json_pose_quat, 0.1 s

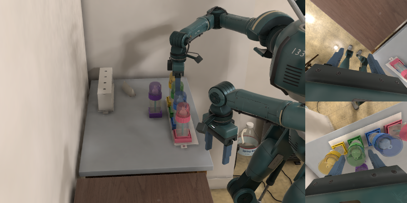R 384 -342 148, 0 0 -100, 33 94 0, 70. L 436 183 193, -1 0 -100, 26 -96 0, 72. Base. Camera 893 1082 962, -23 -83 -51, -96 27 0
{"right": {"position": [0.384, -0.342, 0.148], "rotation": [0.002, -0.167, -0.986, -0.001], "gripper": 0.070}, "left": {"position": [0.436, 0.183, 0.193], "rotation": [0.002, -0.991, -0.132, 0.002], "gripper": 0.072}, "base": [0.000, 0.000, 0.000]}

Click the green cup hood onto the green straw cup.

{"right": {"position": [0.386, -0.341, 0.181]}, "left": {"position": [0.437, 0.183, 0.192]}}
